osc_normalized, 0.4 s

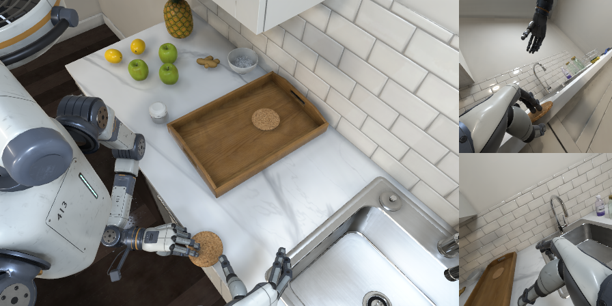R 453 -44 1180, -12 90 -42, 98 18 10, 96, tips 15 -12 123, 21 106 124, 4 106 125, -13 107 122, -28 104 102. L 294 25 915, 82 3 -58, -58 -2 -82, 25, tips 15 -21 125, 24 -59 126, 6 -63 126, -10 -40 66, -21 -39 60. Camera 426 -228 1837, -6 54 -84, 99 12 0

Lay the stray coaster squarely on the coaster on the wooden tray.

[0.000, 0.000, 0.000, 0.000, 0.000, 0.000, -1.00, 0.000, 0.000, 0.000, 0.000, 0.000, 0.000, 0.000, 0.000, 0.000, 0.000, 0.000, 0.000, 0.000, 0.000, 0.000, 0.001, 0.000, 0.011, 0.000, 0.000, 0.000, 0.77, 0.001, -0.046, 0.000, 0.000, 0.015, 0.001, 0.000, 0.035, 0.001, 0.000, 0.000, 0.000, 0.000, 0.000, 0.000]
